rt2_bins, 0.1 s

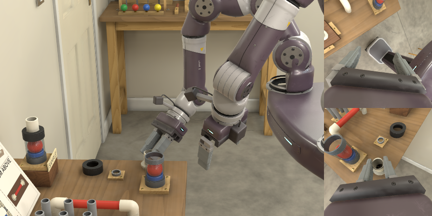R 469 -185 48, 67 39 -63, 50 -86 0, 32. L 340 140 216, 0 -43 -90, -79 -56 26, 94. Camera 596 1202 789, -11 -91 -40, -99 13 -2

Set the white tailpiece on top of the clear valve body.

0 125 128 139 128 128 128 195 128 128 128 128 128 128 0
